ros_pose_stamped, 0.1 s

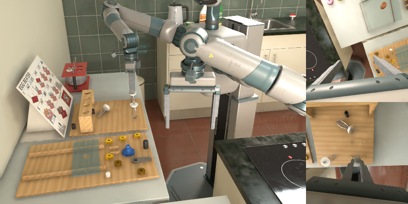R 398 -162 106, 0 0 -100, -40 -92 0, 24. L 413 475 263, 0 0 -100, 91 -42 0, 128. Base. Camera 807 1164 743, -33 -83 -46, -93 37 -1
right_pose: {position: {x: 0.3984, y: -0.1622, z: 0.1064}, orientation: {x: -0.979, y: 0.204, z: -0.001, w: 0.002}}
right_gripper: {position: 0.0239}
left_pose: {position: {x: 0.4132, y: 0.4749, z: 0.2632}, orientation: {x: 0.842, y: 0.539, z: 0.000, w: 0.000}}
left_gripper: {position: 0.1280}
base: {forward: 0.0000, left: 0.0000, turn_left: 0.000}

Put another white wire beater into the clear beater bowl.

right_pose: {position: {x: 0.3984, y: -0.1622, z: 0.1068}, orientation: {x: -0.979, y: 0.204, z: -0.001, w: 0.002}}
right_gripper: {position: 0.0000}
left_pose: {position: {x: 0.4133, y: 0.4751, z: 0.2631}, orientation: {x: 0.842, y: 0.539, z: 0.000, w: 0.000}}
